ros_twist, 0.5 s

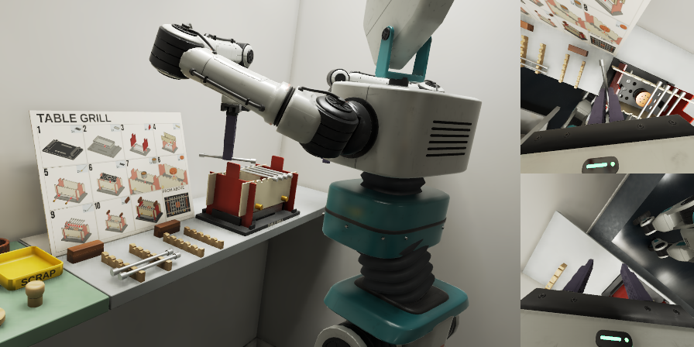R 437 -239 184, 0 -1 -100, -71 70 -1, 66. L 428 173 202, 0 1 -100, 73 -68 -1, 7. Base. Camera -436 818 397, 73 -65 -21, -64 -76 12

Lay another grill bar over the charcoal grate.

right_twist: {linear: {x: 0.000, y: 0.000, z: 0.000}, angular: {x: 0.00, y: 0.00, z: 0.00}}
right_gripper: {position: 0.066}
left_twist: {linear: {x: 0.035, y: -0.144, z: -0.033}, angular: {x: 0.01, y: 0.00, z: -0.70}}
left_gripper: {position: 0.000}
cmd_vel: {linear: {x: 0.000, y: 0.000}, angular: {z: 0.000}}
